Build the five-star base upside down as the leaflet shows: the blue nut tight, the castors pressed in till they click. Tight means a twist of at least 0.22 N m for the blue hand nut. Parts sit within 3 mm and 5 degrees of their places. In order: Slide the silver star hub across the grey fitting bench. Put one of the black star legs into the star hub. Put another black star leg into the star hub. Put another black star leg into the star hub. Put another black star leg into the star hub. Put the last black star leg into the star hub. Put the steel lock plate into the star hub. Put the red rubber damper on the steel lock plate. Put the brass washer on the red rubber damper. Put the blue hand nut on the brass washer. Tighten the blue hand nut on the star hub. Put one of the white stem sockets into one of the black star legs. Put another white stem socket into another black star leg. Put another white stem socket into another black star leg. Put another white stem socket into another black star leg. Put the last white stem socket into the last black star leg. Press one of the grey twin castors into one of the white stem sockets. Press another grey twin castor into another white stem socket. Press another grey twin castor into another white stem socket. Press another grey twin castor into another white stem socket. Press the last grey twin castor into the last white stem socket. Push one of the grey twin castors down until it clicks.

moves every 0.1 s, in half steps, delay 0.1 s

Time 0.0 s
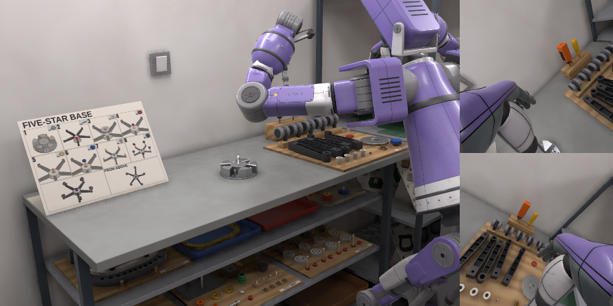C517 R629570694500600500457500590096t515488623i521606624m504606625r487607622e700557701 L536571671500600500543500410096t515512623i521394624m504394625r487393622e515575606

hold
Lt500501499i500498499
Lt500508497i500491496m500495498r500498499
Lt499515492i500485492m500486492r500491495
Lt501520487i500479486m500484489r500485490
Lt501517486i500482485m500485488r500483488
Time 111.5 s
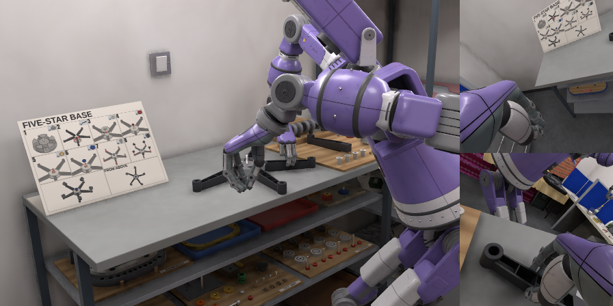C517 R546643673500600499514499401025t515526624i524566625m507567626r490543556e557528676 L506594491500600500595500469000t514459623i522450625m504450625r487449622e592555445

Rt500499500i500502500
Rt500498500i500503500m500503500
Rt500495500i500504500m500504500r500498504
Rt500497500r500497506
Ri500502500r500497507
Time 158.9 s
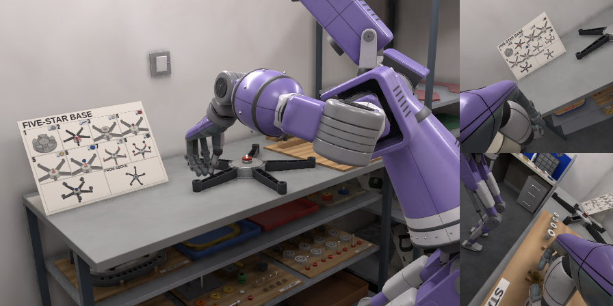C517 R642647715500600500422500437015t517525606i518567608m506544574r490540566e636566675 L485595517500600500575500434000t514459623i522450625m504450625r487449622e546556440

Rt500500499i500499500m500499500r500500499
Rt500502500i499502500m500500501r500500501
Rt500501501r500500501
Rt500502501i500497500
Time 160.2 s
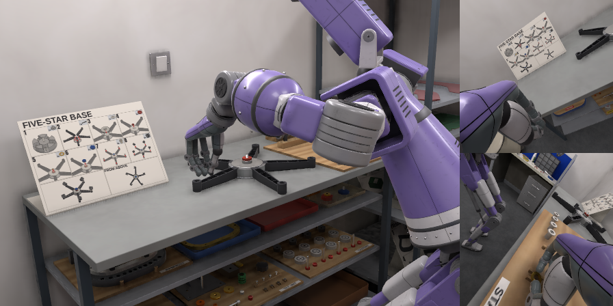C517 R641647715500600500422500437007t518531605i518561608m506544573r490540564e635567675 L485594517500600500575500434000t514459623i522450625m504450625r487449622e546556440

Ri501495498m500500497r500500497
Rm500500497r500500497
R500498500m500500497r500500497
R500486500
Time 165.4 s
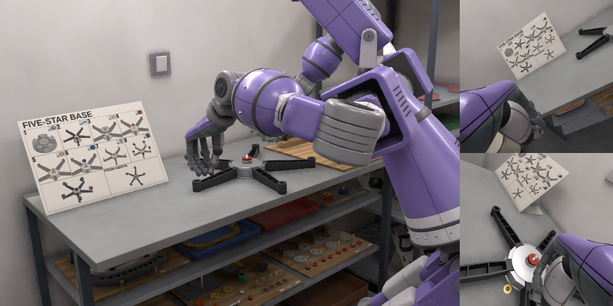C517 R529622662500600500403500526000t517540606i519551608m507544568r490541561e603519660 L485594517500600500575500434000t514459623i522450625m504450625r487449622e546556440

B498501502
Rt500501499 B488503509
B473505521
R504496495i500499499 B458508532
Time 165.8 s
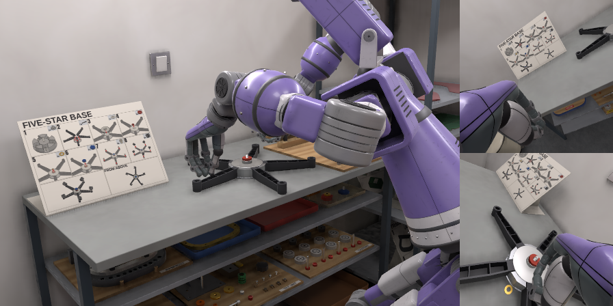C517 R528622660500600499403500525000t517540606i519551608m507544568r490541560e603519658 L486595515500600500576500435000t514459623i522450625m504450625r487449622e548556438

B448510540
B443511544
B444511544
B451510538
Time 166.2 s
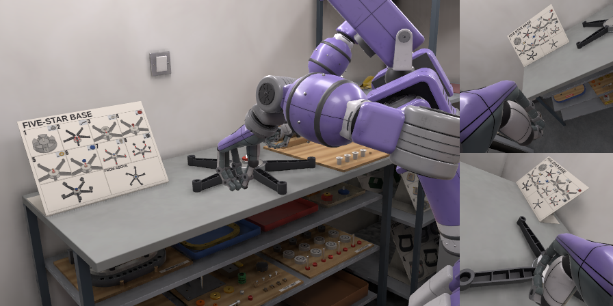C517 R533622638500600500401500514000t517539606i519551608m507544568r490541560e607519645 L507594489500600500582500443000t514459623i522450625m504450625r487449622e577556420

B463508529
B477505518
hold
hold
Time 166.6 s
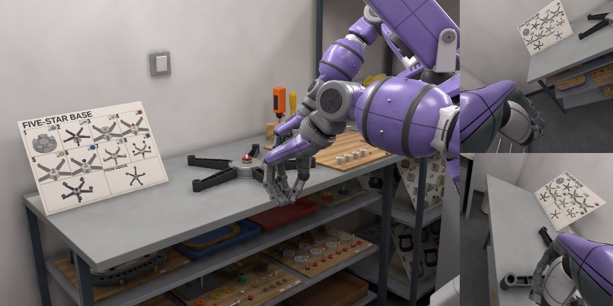C517 R540622620500600500400500505000t517539606i519551608m507544568r490541560e612519634 L527594469499600500587501451000t514459623i522450625m504450625r487449622e602555407

hold
Ri501498499
hold
hold
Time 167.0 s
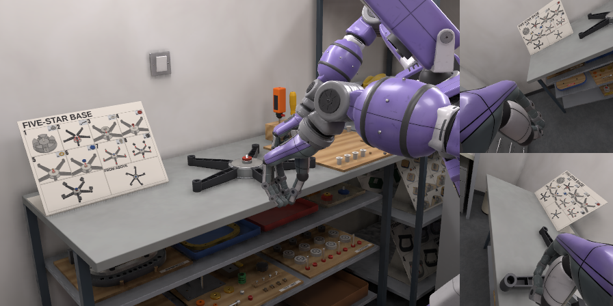C517 R539622621500600500400500505000t517539606i519551608m507544568r490541560e612519634 L526595470500600500587500451000t514459623i522450625m504450625r487449622e601556408

hold
hold
Rt501502499
hold
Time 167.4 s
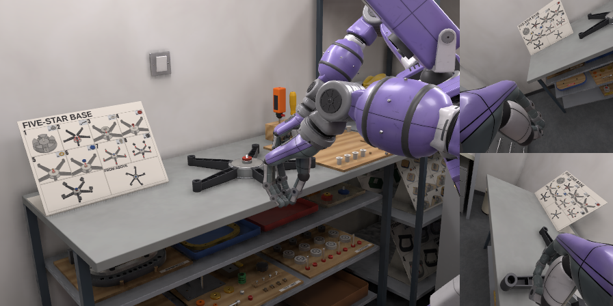C517 R539622621500600500400500505000t517539606i520551608m507544568r490541560e612519634 L526594470500600500587500451000t514459623i522450625m504450625r487449622e602556407

Ri500498499
R500500511500506500500t500502499
R501500522500516500500e512510512
R501500538500528500500e520520524
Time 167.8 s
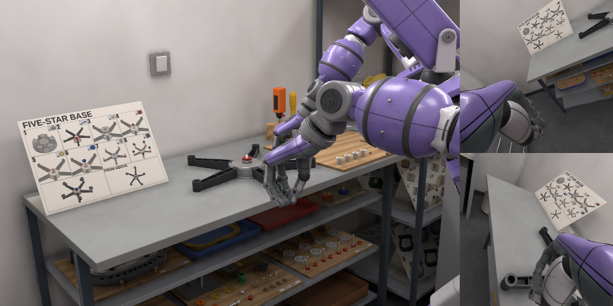C517 R539622622500600500400500506000t518539606i520551608m507544568r490541560e612519634 L526594470500600500587500451000t514459623i522450625m504450625r487449622e602556407

R503500549500536500500e526528531
R503500564500546500500e528530531
R505502574500554500500e517524522
R503504580500558500500e503518512
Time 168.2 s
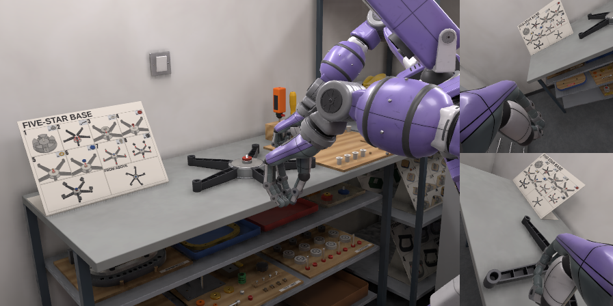C517 R540622634500600499407500536000t517539606i520551608m507544568r490541560e618525641 L526594470500600500587500451000t514459623i522450625m504450625r487449622e602555407

R503510575500554500500
R502526562503544499500
R501538539503528499500
R500542522502516501500
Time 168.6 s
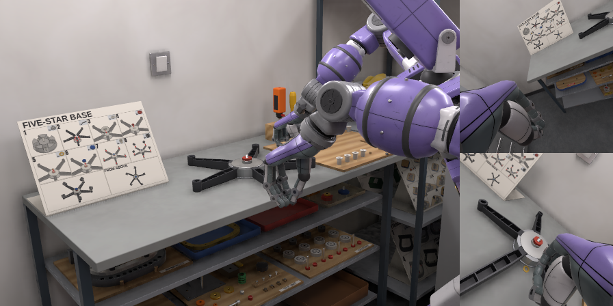C517 R540625647500600499423500564000t517539606i520551608m507544568r490541560e616528642 L526594470500600500587500451000t514459623i522450625m504450625r487449622e602556407

R501532509
R501518503500502500500
hold
Ri500499499
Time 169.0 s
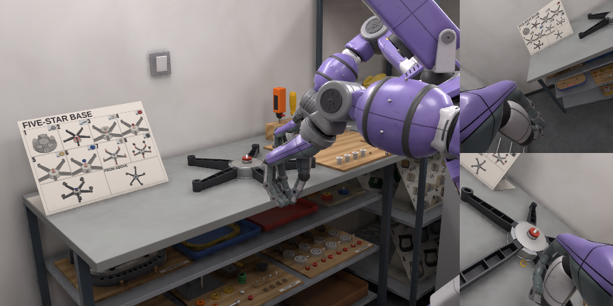C517 R540631650500600500429500570000t517539606i520551608m507544568r490541560e613533644 L526594470500600500587500451000t514459623i522450625m504450625r487449622e602556407

hold
hold
Rt505502501i499505504m500499503
Rt527516500i497533513m499501523r500497512
Rt541530492i501569506m497533553r498509542
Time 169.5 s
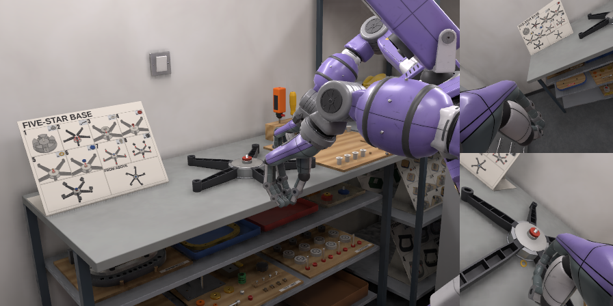C517 R540631650500600500428500570000t521540607i519555610m507543570r490541561e613533644 L526594470500600500587500451000t514459623i522450625m504450625r487449622e602556407

Rt538543480i505578488m497588544r495555558
Rt518546469i507551482m499606507r493598529
Rt496538472i507525482m501575480r494593492
Rt491523481i504506494m501519489r498544484
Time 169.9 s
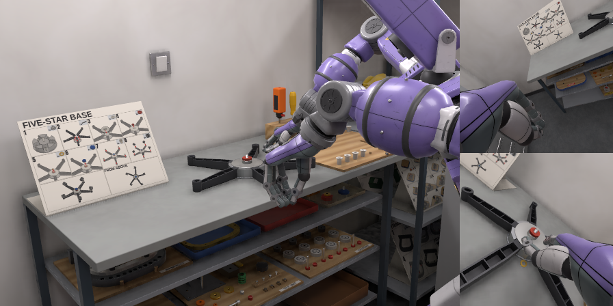C517 R540631650500600500428500570033t566589584i523636605m504638615r484614619e613533644 L526594470500600500587500451000t514459623i522450625m504450625r487449622e602556407

Rt494508494i503499500m500497502r500510492
Rt497495507i502489510m500458520r501482512
Rt493485517i502481515m501411501r504436515
Rt484479519i502477516m501405462r507404481
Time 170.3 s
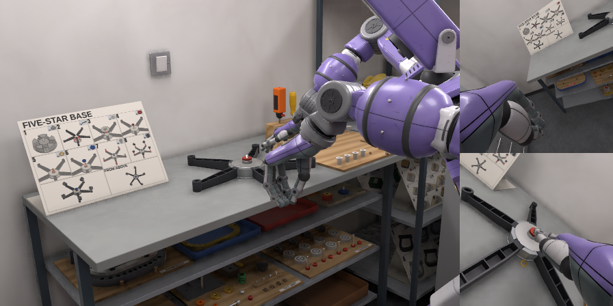C517 R540631650500600500428500570011t556601578i527633607m504621623r483627612e613533644 L526594470500600500587500451000t514459623i522450625m504450625r487449622e602556407

Rt481483513i502484509m501441439r506423447
Rt483489507i501489505m500483455r504467442
Rt492495501i500494502
Rt497497500m500500495
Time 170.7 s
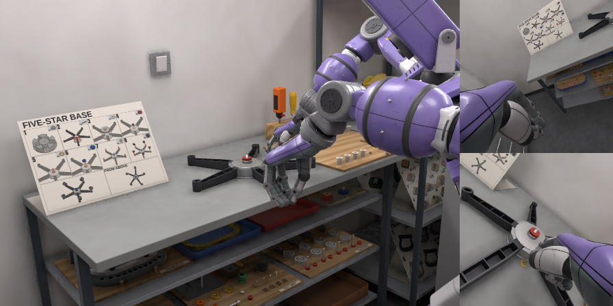C517 R540631650500600500428500570000t534581595i529612620m505540567r490537564e613533644 L526594470500600500587500451000t514459623i522450625m504450625r487449622e602556407

R500502500t500498501
R500510500t500498500
R498522499t500499500
R498532499t499500500
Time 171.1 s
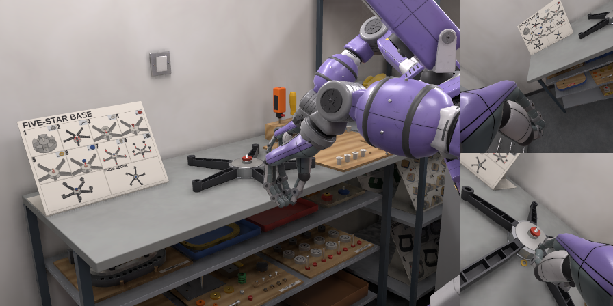C517 R540633650500600500428500570000t533578594i529610621m505541564r491538559e613533644 L526594470500600500587500451000t514459623i522450625m504450625r487449622e602556407

R500540500t499500500
R499542502
R499544502
R500540500
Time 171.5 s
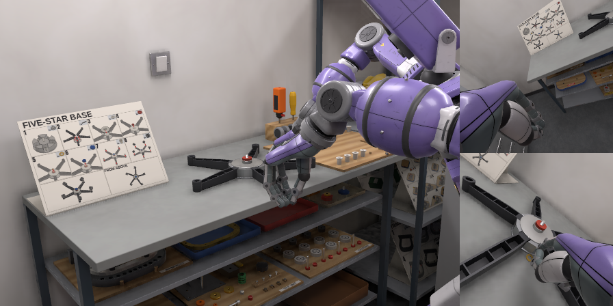C517 R540641650500600500428500570000t533578594i529610621m505541564r491538559e610539645 L526594470500600500587500451000t514459623i522450625m504450625r487449622e602556407

R500532500
R500522500
R500516500
hold
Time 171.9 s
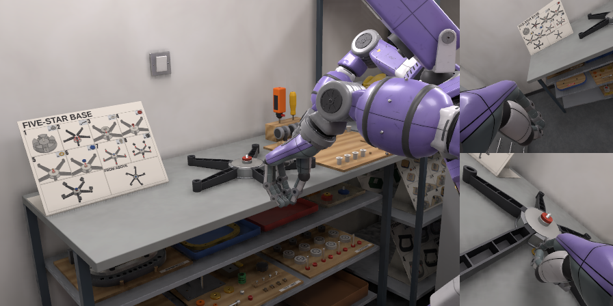C517 R540647650500600500428500570000t533578594i529610621m505541564r491538559e607544646 L526594470500600500587500451000t514459623i522450625m504450625r487449622e602556407

hold
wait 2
R501502498
R500504500
R500504500
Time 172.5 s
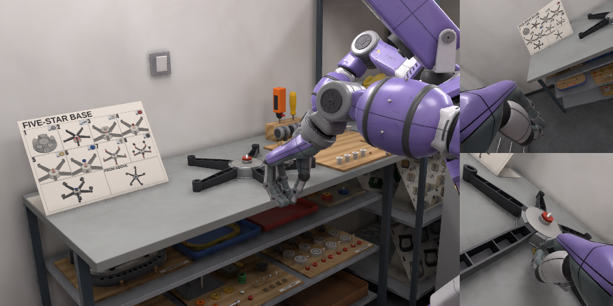C517 R540648650500600500428500570000t533578594i529610621m505541564r491538559e607545647 L526594470500600500587500451000t514459623i522450625m504450625r487449622e602556407

R500504500i500499501
hold
Ri500499501
R505504498
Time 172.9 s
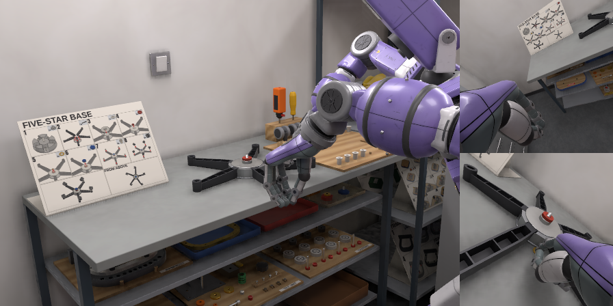C517 R540648650500600500428500570000t533578594i529610621m505541564r491538559e607545647 L526594470500600500587500451000t514459623i522450625m504450625r487449622e602556407

R511502494
R517502492
R520502489
R525504487
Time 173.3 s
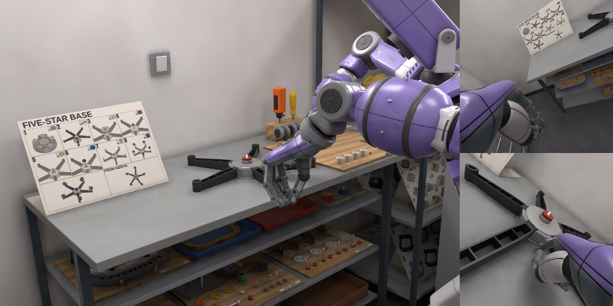C517 R542648649500600500428500570000t533578594i529611621m505541564r491538559e609545647 L526594470500600500587500451000t514459623i522450625m504450625r487449622e602556407

R529504484i499498501
R533502484
R536502483i499497501
R536504481
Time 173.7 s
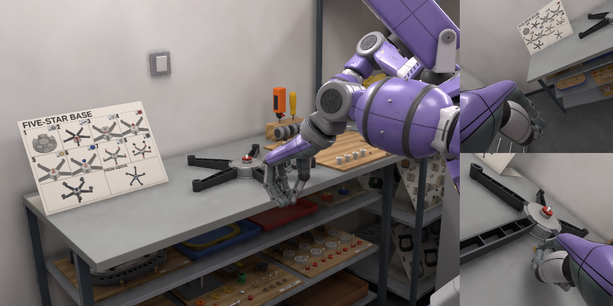C517 R547648646499600500428499570000t533578594i529612621m505541564r491538559e613546649 L526594470500600500587500451000t514459623i522450625m504450625r487449622e602556407

R535504480
R531502483i499496501
R528502486
R522504490i500496501
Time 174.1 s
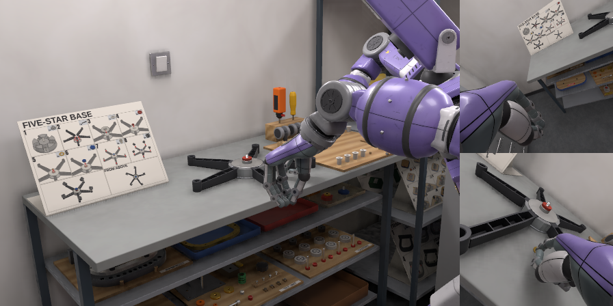C517 R554648642499600500428499570000t533578594i529611621m505541564r491538559e619547651 L526594470500600500587500451000t514459623i522450625m504450625r487449622e602556407

R517504492
hold
Ri500496502
Ri499495502
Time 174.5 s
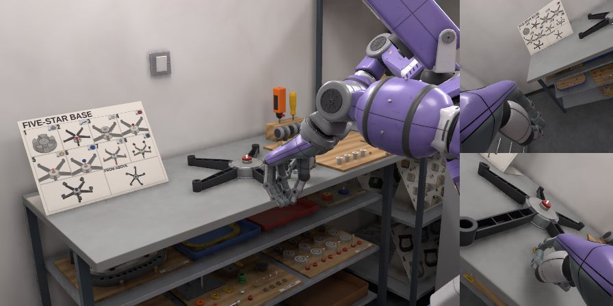C517 R557648640499600500428499570000t533578594i529611621m505541564r491538559e621547652 L526594470500600500587500451000t514459623i522450625m504450625r487449622e602556407

hold
R500502500
R502496501
R502486501
R500472500
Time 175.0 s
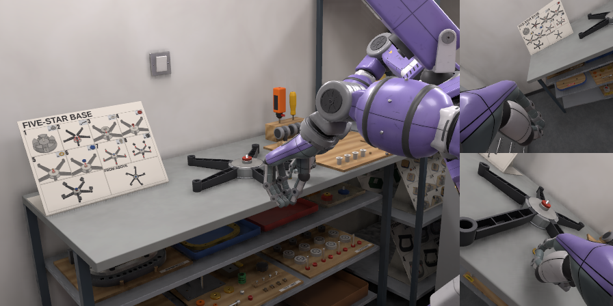C517 R558648640500600500428500570000t533578594i528607622m505541564r491538559e621547652 L526594470500600500587500451000t514459623i522450625m504450625r487449622e602556407

R495458502i501502500
R488450508i501503499
R476450516500504500500i501503499
R458456528500508500500
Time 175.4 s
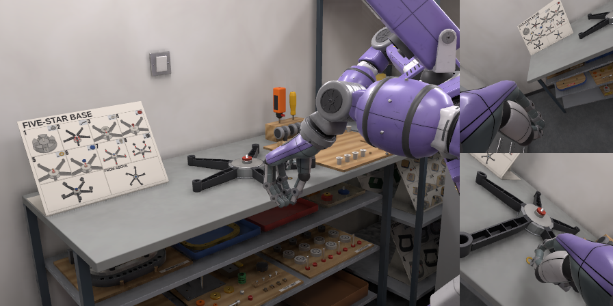C517 R556639641500600500429500570000t533578594i529608622m505541564r491538559e624542650 L526594470500600500587500451000t514459623i522450625m504450625r487449622e602556407

R449468533501508498500
R452478532501508498500
R463482526500506500500
R473488517500506500500
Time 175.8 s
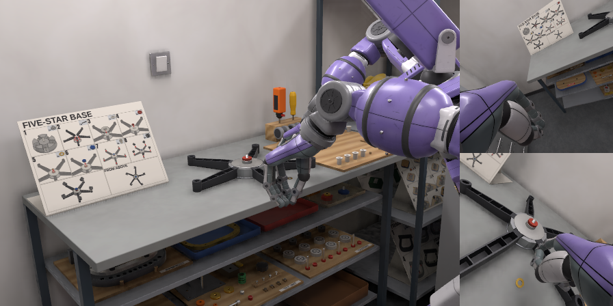C517 R546633648501600500433500574000t533578594i529610622m505541564r491538559e619535647 L526594470500600500587500451000t514459623i522450625m504450625r487449622e602556407

R485492511
hold
hold
R500500500
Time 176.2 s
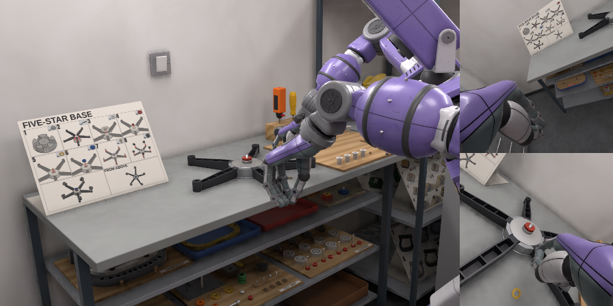C517 R544631650501600500434501575000t533578594i529610622m505541564r491538559e616534645 L526594470500600500587500451000t514459623i522450625m504450625r487449622e602556407

hold
Rt500499501i499500500
Rt499489513i496500501m500500501
Rt496468526i492498501m501501504r500500501
Rt490431529i491496502m501502507r500501504
Rt487427517i491496501m501501506r500502506
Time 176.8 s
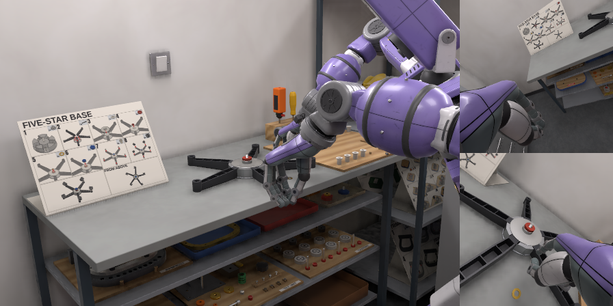C517 R544631649501600500434500575001t531558614i523609623m506541567r491538560e616534645 L526594470500600500587500451000t514459623i522450625m504450625r487449622e602556407

Rt487448504i494497501m500502505r499502506
Rt491472496m500502504
Ri499500500r500501501
Rt498494498
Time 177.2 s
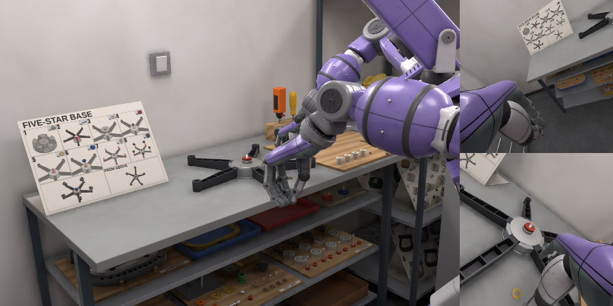C517 R544631649501600500434500575066t516493624i516605624m506543574r490540566e616534645 L526594470500600500587500451000t514459623i522450625m504450625r487449622e602556407

Rt500497499
Rt500498500
hold
hold
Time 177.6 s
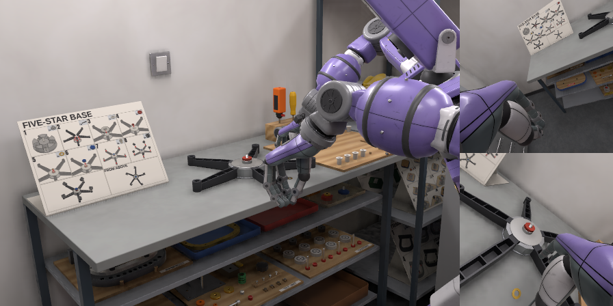C517 R544631649501600500434500575072t515488623i516606623m506544574r490540566e616534645 L526594470500600500587500451000t514459623i522450625m504450625r487449622e602556407

hold
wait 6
R500506500t500504501i500488502
R500510500t500510502i500483500
R502514501t500510501i500484495
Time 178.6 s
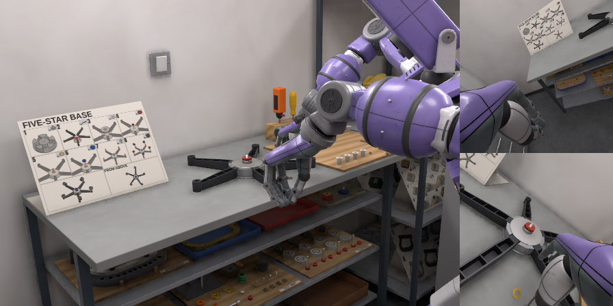C517 R544632649501600500434500575066t515490624i515599625m506544574r490540566e615534645 L526594470500600500587500451000t514459623i522450625m504450625r487449622e602556407

R503512499t500511500i500487488
R503512499t500509495i501488484
R501512498t500510490i501489489
R500512500t500512483i501490495
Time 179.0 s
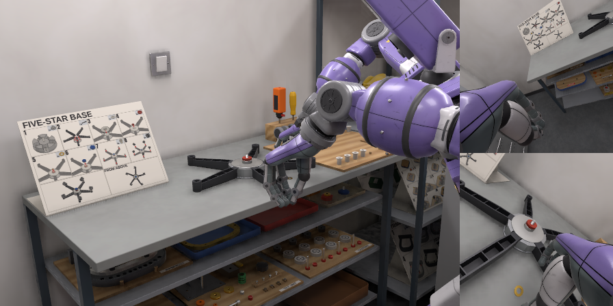C517 R544635649501600500434500575041t516505622i516578610m506544574r490540566e615536646 L526594470500600500587500451000t514459623i522450625m504450625r487449622e602556407

R500512500t500511486
R502512501t501511492i501495500
R503514499499500502500t501510497i500496499
R503514499t501504499i500498499
